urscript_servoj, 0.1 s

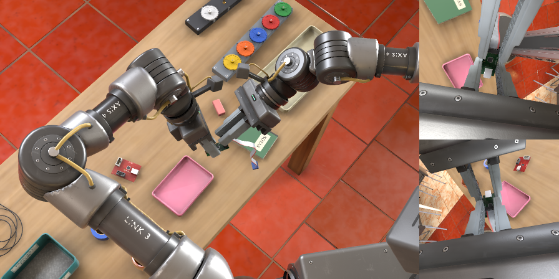R joints 92 -2 -96 80 -33 27 -82, 456 223 203, -32 75 -58, 93 13 -35, 16. L joints 112 49 -113 110 -63 37 79, 443 250 184, -27 -42 -87, -93 -13 35, 24. Torso joints 678. Camera -38 358 1314, 40 -9 -91, -15 -99 2
servoj([1.6014, -0.0314, -1.6691, 1.3977, -0.5773, 0.4665, -1.4266]) # right
rq_move(218) # right
servoj([1.9517, 0.8541, -1.9669, 1.9220, -1.0976, 0.6491, 1.3710]) # left
rq_move(200) # left
set_torso([0.678])

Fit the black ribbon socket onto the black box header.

servoj([1.5970, -0.0302, -1.6705, 1.4022, -0.5752, 0.4614, -1.4278]) # right
rq_move(254) # right
servoj([1.9516, 0.8540, -1.9667, 1.9221, -1.0971, 0.6489, 1.3719]) # left
rq_move(255) # left
